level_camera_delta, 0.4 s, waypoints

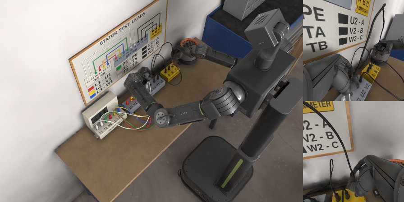R 133 1396 1182, -69 69 -22, -30 0 95, 2, tips 16 28 91, 16 48 92, 6 38 52, -8 36 47, -18 35 43. L 7 1393 1045, 69 69 20, 26 1 -96, 1, tips 13 -29 91, 16 -48 92, 6 -38 53, -8 -36 47, -18 -35 43. Base. Camera 2383, 0 85 53, 100 -1 0

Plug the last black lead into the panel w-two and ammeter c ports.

R501507500500500500498t502518488i503484490m500500500r500499501l501499501 L500511500499499500499t504481488i504518487m500500500r500500500l500500500 B500500500
